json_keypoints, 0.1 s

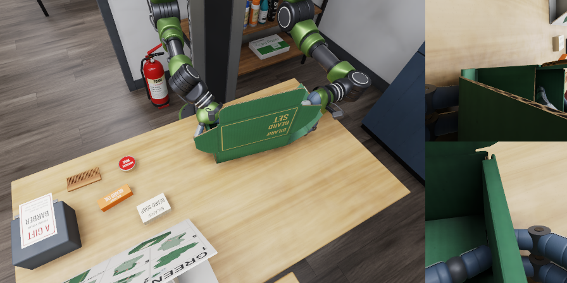R 573 -119 855, 73 -3 -68, -1 -100 3, 4, tips 0 -10 126, 12 11 131, -12 11 129. L 560 131 906, 35 -73 -59, 0 -63 78, 45, tips 0 31 130, 12 -31 131, -12 -30 130. Base. Camera 991 -194 1517, -56 10 -82, 15 99 1
{"right": {"points": [485.4, -115.5, 937.1, 573.0, -106.7, 854.7, 572.8, -131.0, 855.5], "thumb": [0.0, -10.3, 126.0], "index": [11.5, 11.1, 131.0], "middle": [-11.5, 11.1, 129.5]}, "left": {"points": [518.4, 218.8, 977.1, 560.3, 111.0, 931.6, 560.4, 151.6, 881.3], "thumb": [0.0, 31.0, 129.5], "index": [11.5, -31.1, 130.7], "middle": [-11.5, -30.2, 130.5]}, "base": [0.0, 0.0, 0.000]}

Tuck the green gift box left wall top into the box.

{"right": {"points": [484.3, -116.2, 932.9, 573.5, -107.9, 852.4, 573.4, -128.5, 852.8], "thumb": [0.0, -6.6, 124.1], "index": [11.5, 3.1, 127.2], "middle": [-11.5, 6.1, 127.5]}, "left": {"points": [510.8, 183.9, 980.0, 563.0, 82.2, 931.4, 563.5, 125.1, 884.2], "thumb": [0.0, 31.4, 129.7], "index": [11.5, -30.2, 131.2], "middle": [-11.5, -30.4, 130.8]}}
